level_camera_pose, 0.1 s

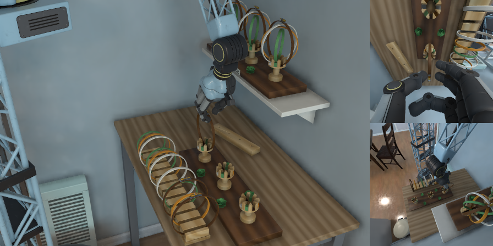R 87 682 1226, -16 93 33, -93 -4 -36, 16, tips 0 -21 176, 30 18 178, 0 18 178, -30 -25 119. Base. Camera 949, 0 51 86, 100 0 0
R522671556484593533407496464016t500500500i500500500m500500500r500500500 B500500500

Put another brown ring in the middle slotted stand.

R519669550488593534403496476017
